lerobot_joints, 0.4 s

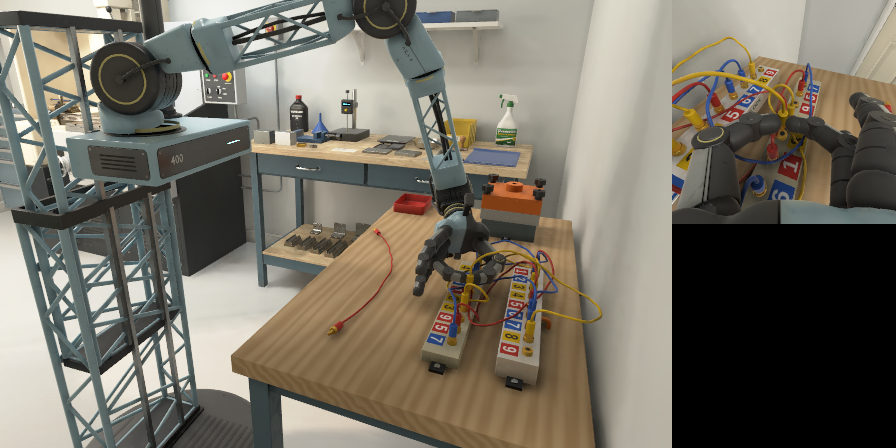R joints -16 69 14 91 99 -86 71, 732 56 947, 22 -91 -34, -97 -24 0, 4, tips 0 -16 159, 30 94 176, 0 12 161, -30 94 176. Torso joints 670. Base. Camera 752 -766 1350, -31 88 -35, 94 33 0
{"j1.pos": -16.3, "j2.pos": 69.3, "j3.pos": 14.3, "j4.pos": 91.1, "j5.pos": 99.2, "j6.pos": -86.2, "j7.pos": 71.5, "grip.pos": 3, "thumb_x.pos": 0.0, "thumb_y.pos": -15.9, "thumb_z.pos": 159.5, "index_x.pos": 30.3, "index_y.pos": 93.6, "index_z.pos": 176.3, "middle_x.pos": 0.0, "middle_y.pos": 11.8, "middle_z.pos": 161.1, "ring_x.pos": -30.3, "ring_y.pos": 93.7, "ring_z.pos": 176.4, "t1.pos": 670.4, "forward.pos": 0.0, "left.pos": 0.0, "turn_left.pos": 0.0}

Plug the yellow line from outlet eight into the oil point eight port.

{"j1.pos": -16.5, "j2.pos": 69.7, "j3.pos": 14.3, "j4.pos": 90.7, "j5.pos": 99.3, "j6.pos": -86.3, "j7.pos": 71.6, "grip.pos": 0, "thumb_x.pos": 0.0, "thumb_y.pos": -4.9, "thumb_z.pos": 152.6, "index_x.pos": 30.3, "index_y.pos": 93.8, "index_z.pos": 176.2, "middle_x.pos": 0.0, "middle_y.pos": -3.3, "middle_z.pos": 152.0, "ring_x.pos": -30.3, "ring_y.pos": 93.9, "ring_z.pos": 176.3, "t1.pos": 670.4, "forward.pos": 0.0, "left.pos": 0.0, "turn_left.pos": 0.0}
